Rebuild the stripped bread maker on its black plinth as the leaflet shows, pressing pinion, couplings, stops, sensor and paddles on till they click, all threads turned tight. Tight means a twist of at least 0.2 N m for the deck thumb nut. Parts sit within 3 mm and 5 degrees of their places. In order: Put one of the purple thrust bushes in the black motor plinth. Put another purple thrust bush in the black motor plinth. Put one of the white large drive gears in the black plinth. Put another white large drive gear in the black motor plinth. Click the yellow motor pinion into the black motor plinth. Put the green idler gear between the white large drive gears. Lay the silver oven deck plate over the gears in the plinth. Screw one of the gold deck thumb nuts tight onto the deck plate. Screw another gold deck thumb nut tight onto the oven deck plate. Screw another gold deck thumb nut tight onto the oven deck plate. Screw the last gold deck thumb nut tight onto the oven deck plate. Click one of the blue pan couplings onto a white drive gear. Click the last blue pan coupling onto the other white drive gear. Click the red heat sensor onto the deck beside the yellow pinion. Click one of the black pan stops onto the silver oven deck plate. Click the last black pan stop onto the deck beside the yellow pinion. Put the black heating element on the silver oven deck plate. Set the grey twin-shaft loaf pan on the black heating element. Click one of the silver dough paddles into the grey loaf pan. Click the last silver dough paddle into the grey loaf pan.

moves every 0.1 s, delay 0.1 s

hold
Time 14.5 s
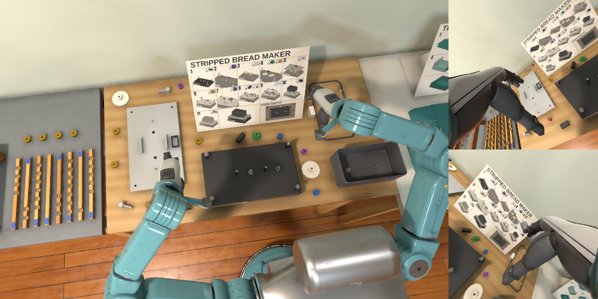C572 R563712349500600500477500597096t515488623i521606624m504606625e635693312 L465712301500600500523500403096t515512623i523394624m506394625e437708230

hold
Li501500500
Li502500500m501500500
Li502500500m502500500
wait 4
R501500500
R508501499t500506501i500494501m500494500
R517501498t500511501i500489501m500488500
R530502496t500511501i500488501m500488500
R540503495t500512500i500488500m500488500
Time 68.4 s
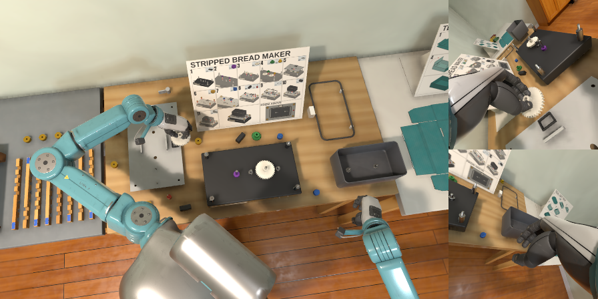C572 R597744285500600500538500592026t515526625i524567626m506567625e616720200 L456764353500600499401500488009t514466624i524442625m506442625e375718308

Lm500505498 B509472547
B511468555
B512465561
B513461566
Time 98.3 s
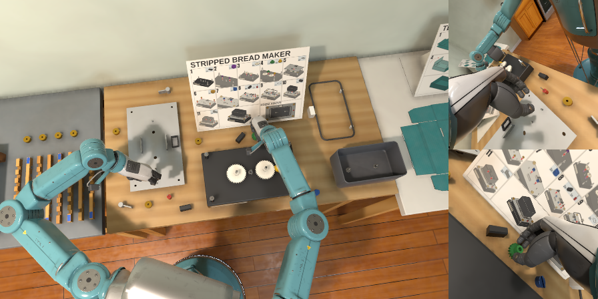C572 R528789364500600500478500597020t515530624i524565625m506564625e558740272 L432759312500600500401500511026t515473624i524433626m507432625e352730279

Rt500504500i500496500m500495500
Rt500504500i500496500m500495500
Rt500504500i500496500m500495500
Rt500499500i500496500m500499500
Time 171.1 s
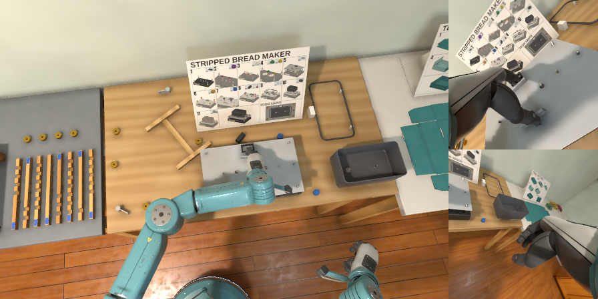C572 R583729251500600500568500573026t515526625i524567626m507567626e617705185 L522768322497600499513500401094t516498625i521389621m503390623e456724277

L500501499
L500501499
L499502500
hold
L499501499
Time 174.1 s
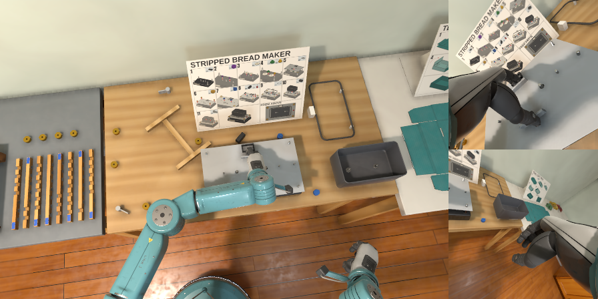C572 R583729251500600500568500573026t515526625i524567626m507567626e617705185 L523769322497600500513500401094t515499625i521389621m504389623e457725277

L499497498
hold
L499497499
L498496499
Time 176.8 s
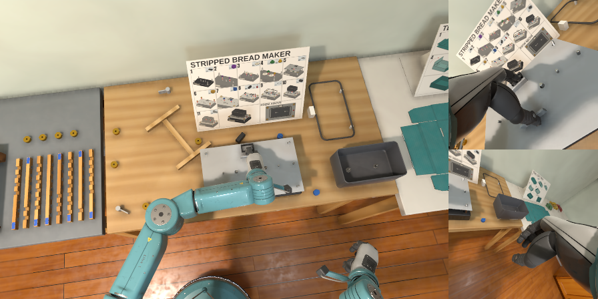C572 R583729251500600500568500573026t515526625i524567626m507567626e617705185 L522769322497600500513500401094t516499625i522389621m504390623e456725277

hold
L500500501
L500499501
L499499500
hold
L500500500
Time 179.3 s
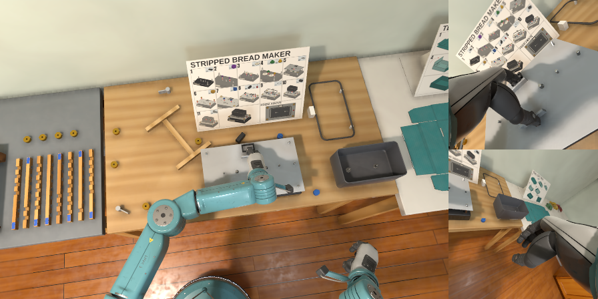C572 R583729251500600500568500573026t515526625i524567626m507567626e617705185 L523769322497600500514500401094t515499625i521390621m504390623e457725277

hold
L500500500
L501500500
L501501499
L501500499
L502499498
L501499497
L501498497
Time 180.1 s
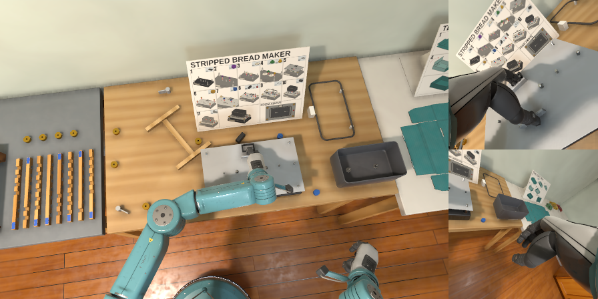C572 R583729251500600500568500573026t515526625i524567626m507567626e617705186 L523769322497600500514500401094t515498625i521389621m504389623e457725277

L501497498
L501498500
L501499500
Lt502459496m500516502
L500500500
hold
L501501499
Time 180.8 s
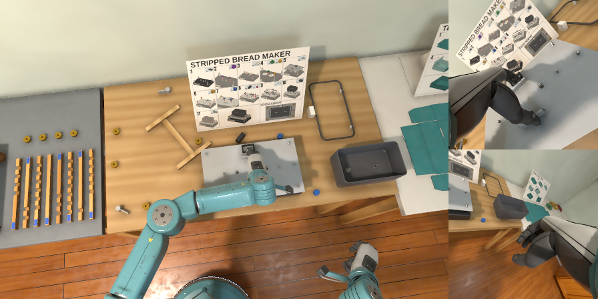C572 R583729251500600500568500573026t515526625i524567626m507567626e617705185 L523769322497600500514500401094t515498625i521389621m503389623e457725277

L500500499
L499499499
L499499498
L499498498
L498497498
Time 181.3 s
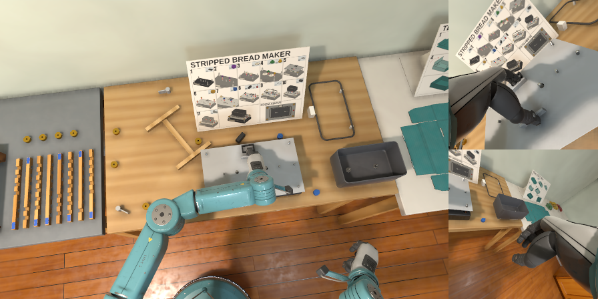C572 R583729251500600500568500573026t515526625i524567626m507567626e617705185 L523769321497600499513500401094t516498625i521388621m504389623e456725277

L499498500
L499499500
L500500500
hold
L499501500
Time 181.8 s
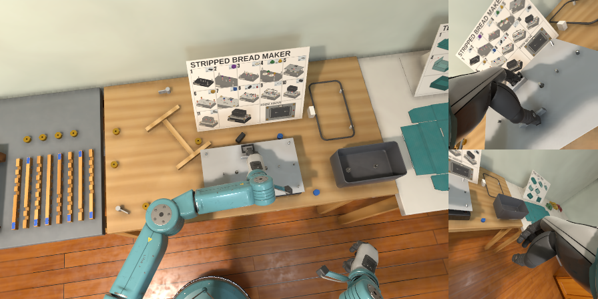C572 R583729251500600500568500573026t515526625i524567626m507567626e617705185 L522769321497600499513500401094t516498625i521388621m504389623e456725277

hold
L498499500
L497499500t499460495
L497499501
L497497501
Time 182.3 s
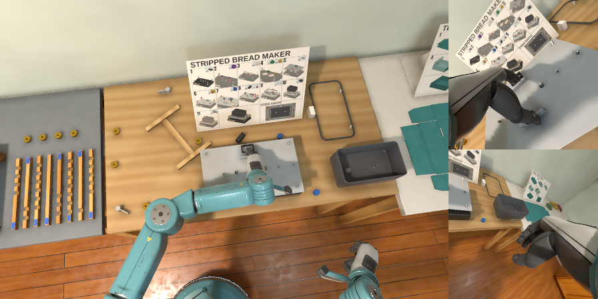C572 R583730250500600500568500573026t515526625i524567626m507567626e617705185 L522769321497600499513500401094t516498625i522389621m504389623e455726277

L499498501
L500499501
hold
L499500501
L499501500
L499501501
L498500501
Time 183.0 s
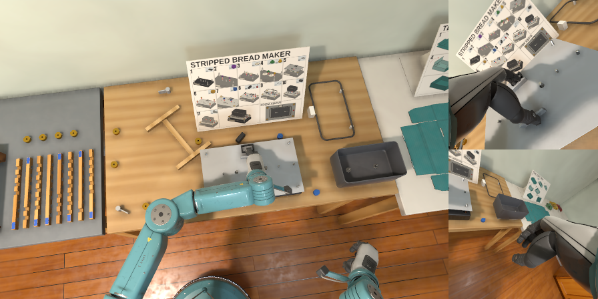C572 R583729250500600500568500573026t515526625i524567626m507567626e617705185 L522769322497600499513500401094t516498625i522389621m504389623e456726277

L497499502
L498499501
L500499501
L500500500
hold
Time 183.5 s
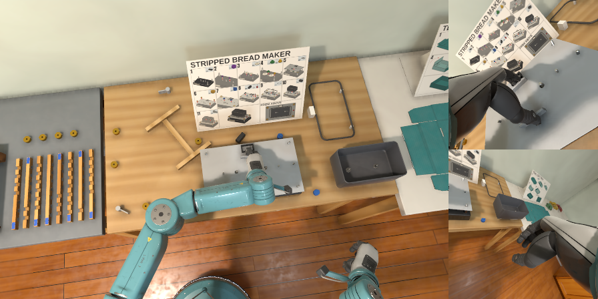C572 R583729251500600500568500573026t515526625i524567626m507567626e617705185 L522769322497600499513500401094t516498625i522389621m504389623e456726277

L499501500
L499500501
L498499502
L497499503
L497498504
L498498502
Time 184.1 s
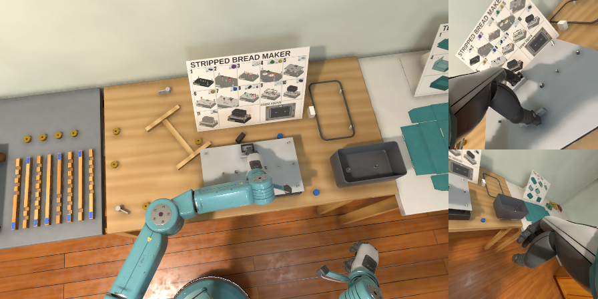C572 R583729250500600500568500573026t515526625i524567626m507567626e617705185 L522769322497600499513500401094t516498625i522389621m504389623e456726277

L499498501
L500499500
L500500500
hold
L499501501
L499500502
L499499503
L499499502t498460495m501516502
L500499501
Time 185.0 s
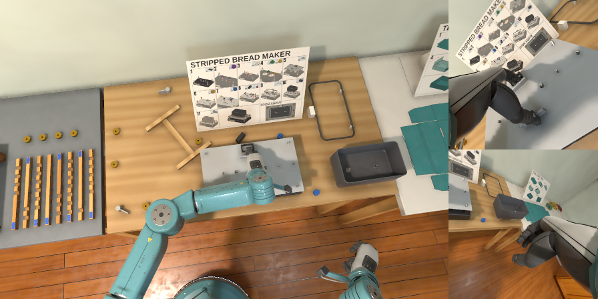C572 R583729250500600500568500573026t515526625i524567626m507567626e617705185 L522769322497600499513500401094t516498625i522389621m504389623e456726277

L500500500
hold
L500501500
hold
L500499502
L500499503
L500499504
L501498504
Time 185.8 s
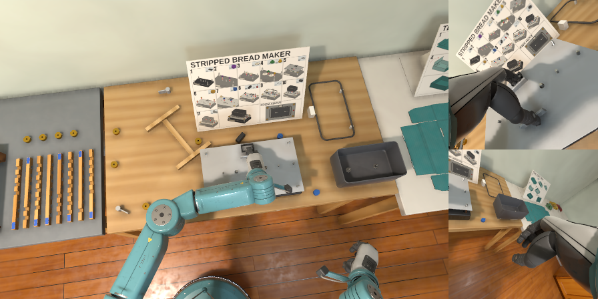C572 R583729250500600500568500573026t515526625i524567626m507567626e617705185 L522769322497600499514500401094t515499625i521390621m504390623e456726277

L501498501
L501499500
hold
L500500500
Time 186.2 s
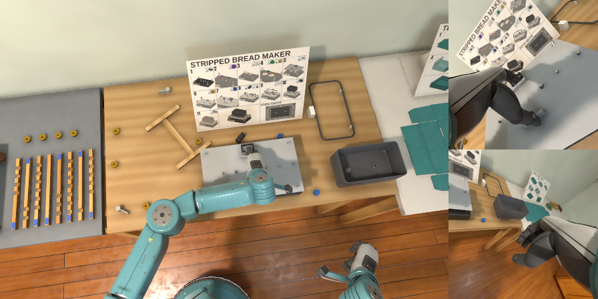C572 R583729250500600500568500573026t515526625i524567626m507567626e617705185 L522769322497600500514500401094t515499625i521390621m504390623e457726277

hold
hold
L500498500500500500500
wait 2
Lt500458495i500521505
L500500500t500471499i500515504m500510501
L500501500t500491501i500504502m500503501
L500501500500502500500t500501500i500499500m500499500e498496501
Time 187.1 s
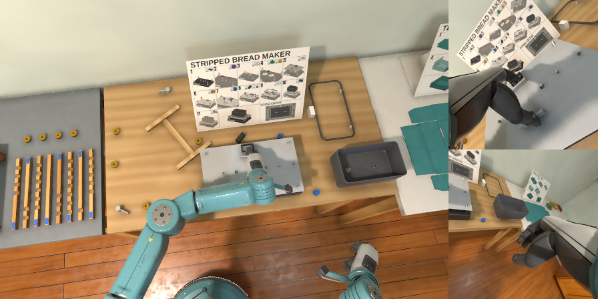C572 R583729250500600500568500573026t515526625i524567626m507567626e617705185 L522769322497600500514500401095t515499625i522389621m504389623e457726277

Li500499499m500499499
Lt500501499i500499498m500498498
L500500500499500500500t500502499i500498498m500498498
L500500500i500494496m500494496
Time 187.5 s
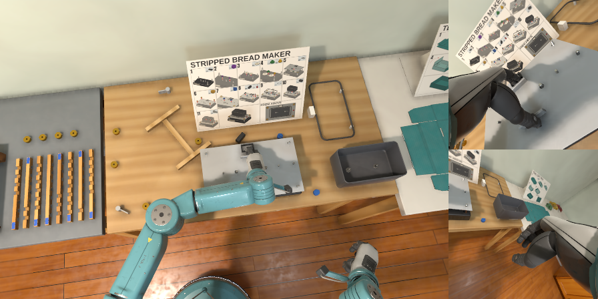C572 R583729251500600500568500573026t515526625i524567626m507567626e617705185 L522769322497600499513500401096t515502624i521387619m504387621e456725277

Lt500502499i500488491m500489492
Lt500507500i500485489m500485489
Lt500514498m500489491
Lt500517494m500492493
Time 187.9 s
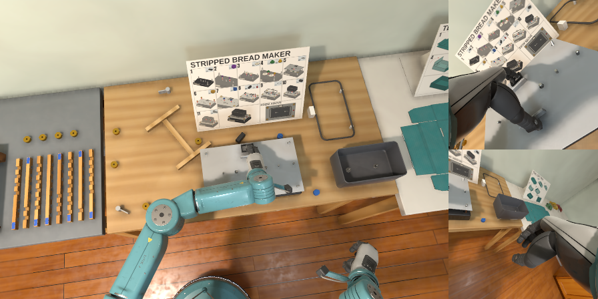C572 R583729250500600500568500573026t515526625i524567626m507567626e617705185 L522769322497600499513500401096t515510623i522372609m504373611e456725277

Lt500511495m500497497
hold
Lt502501499
hold
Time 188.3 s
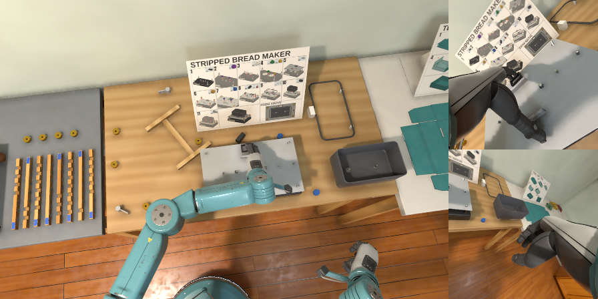C572 R583729250500600500568500573026t515526625i524567626m507567626e617705185 L522769322497600499513500401096t516521618i522371608m504370608e456725277

Lt502500500m500501501
Lm500502502
Li500502501m500503503
Li500503503m500504504
Li500504504m500505504
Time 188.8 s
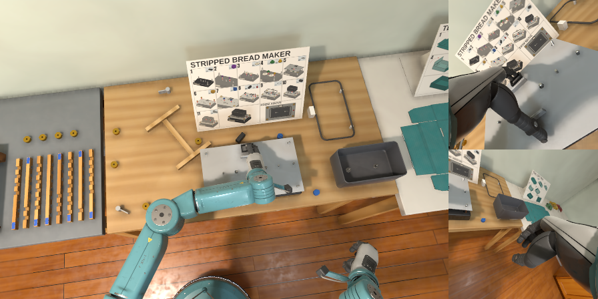C572 R583729251500600500568500573026t515526625i524567626m507567626e617705185 L522769322497600499513500401096t517521618i522371608m504372610e456725277

Li500504504m500505504
Li500505504m500505504
Li500505504m500504504
Li500505503m500504503
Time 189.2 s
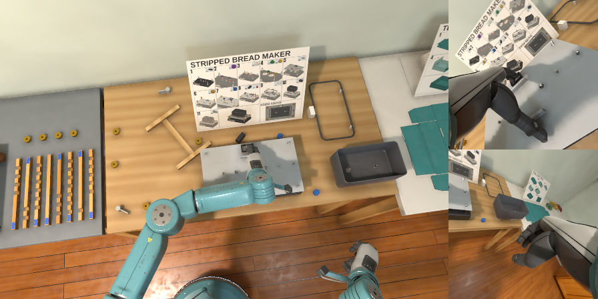C572 R583729251500600500568500573026t515526625i524567626m507567626e617705185 L522769322497600499513500401096t518521618i521377613m504378615e456725277

Li500505503m500504503
Li500504503m500505503
Lt500499500i500504503m500505503
Li500504503
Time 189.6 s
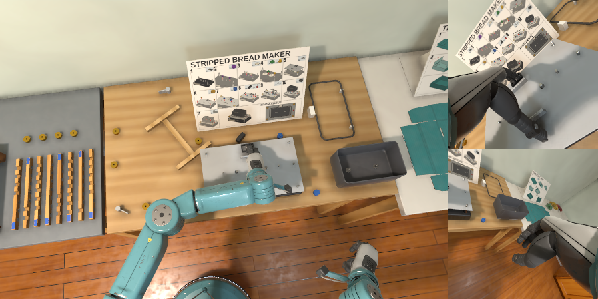C572 R583729250500600500568500573026t515526625i524567626m507567626e617705185 L522769323497600500513500401096t517521618i521382617m504381618e456725277

Lm500505502
Lm500505502
Lt500501500m500505502
Lm500506502
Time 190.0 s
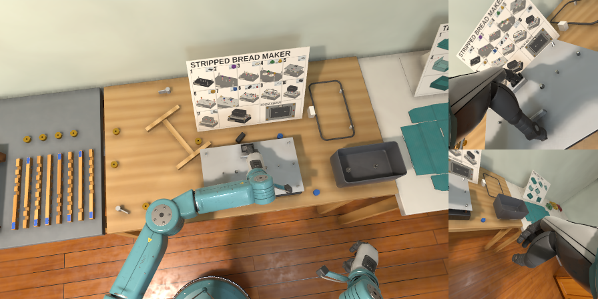C572 R583729250500600500568500573026t515526625i524567626m507567626e617705185 L522769323497600500513500401096t517520619i521386619m504382619e456725277

Lt498500500
Lt498500500m500503501
Le499496500
L500499500m500499500
